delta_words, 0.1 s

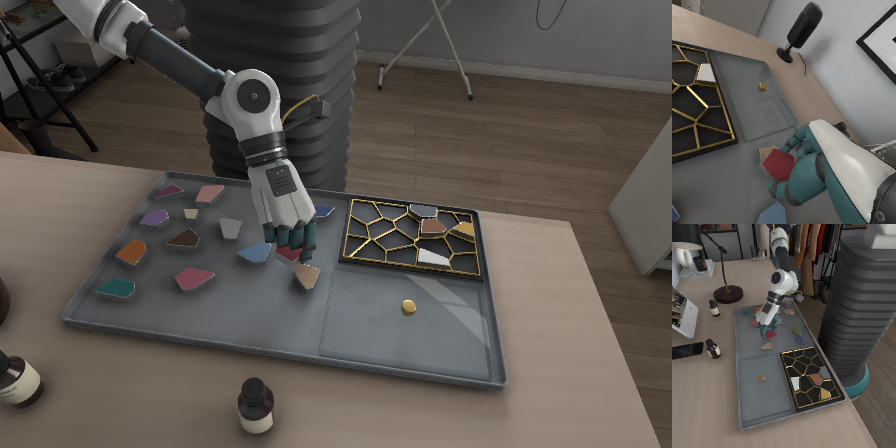R -39 472 436, 0 100 0, 49 0 -87, 28, tips 15 17 124, 15 75 125, 7 45 63, -10 43 56, -22 42 51. Base. Camera 544, 4 70 72, 100 -5 0

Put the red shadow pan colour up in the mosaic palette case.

R right 31 away 36 ccw 17 close 15t500512498i501488498m500500501r500499500l501500500 B500500500
